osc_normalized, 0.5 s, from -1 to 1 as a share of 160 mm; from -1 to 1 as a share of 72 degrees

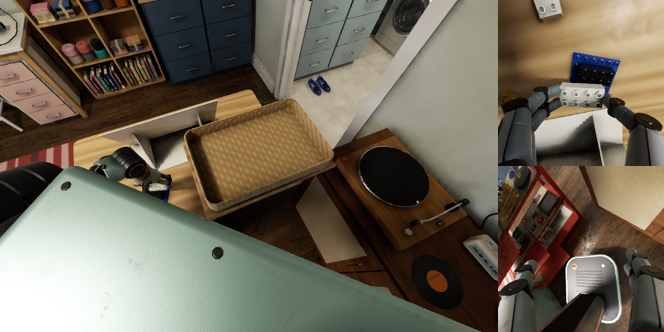R 170 -174 765, 48 34 -81, 0 -92 -39, 126, tips 0 -75 146, 12 74 147, -12 74 147. L 276 477 918, 10 10 -99, -48 87 4, 58, tips 0 38 145, 12 -36 146, -12 -36 146. Base. Camera 110 26 1669, 44 17 -88, 37 -93 0

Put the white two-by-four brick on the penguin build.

[0.001, 0.002, 0.000, 0.000, 0.000, 0.000, -1.00, 0.000, 0.000, 0.000, 0.000, 0.000, 0.000, 0.000, 0.000, 0.000, 0.028, 0.158, -0.063, -0.072, 0.059, -0.072, 0.32, 0.000, 0.000, 0.000, 0.000, 0.000, 0.000, 0.000, 0.000, 0.000, 0.000, 0.000, 0.000]
